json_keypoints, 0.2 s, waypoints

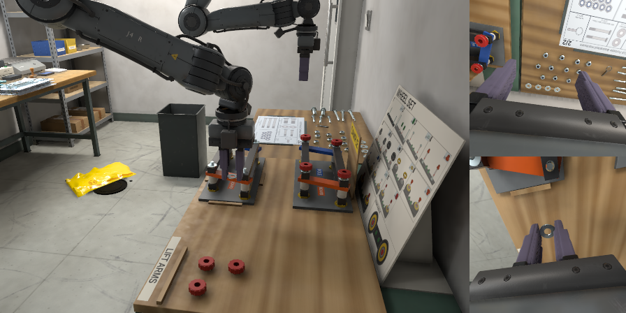R 148 -247 908, 0 0 -100, 100 1 0, 23. L 292 262 1049, 0 0 -100, 0 100 0, 94. Base. Camera 298 -998 1267, -17 91 -38, 98 19 -1
{"right": {"points": [147.9, -246.7, 1028.5, 126.4, -247.4, 908.5, 169.2, -246.8, 908.5]}, "left": {"points": [291.9, 261.6, 1169.4, 291.9, 318.6, 1049.5, 291.9, 204.6, 1049.4]}, "base": [0.0, 0.0, 0.000]}

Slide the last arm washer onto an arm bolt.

{"right": {"points": [158.8, -202.4, 1033.7, 141.5, -202.9, 913.7, 176.4, -202.4, 913.8]}, "left": {"points": [291.9, 261.7, 1169.3, 291.9, 318.7, 1049.3, 291.9, 204.7, 1049.3]}, "base": [0.0, 0.1, 0.000]}
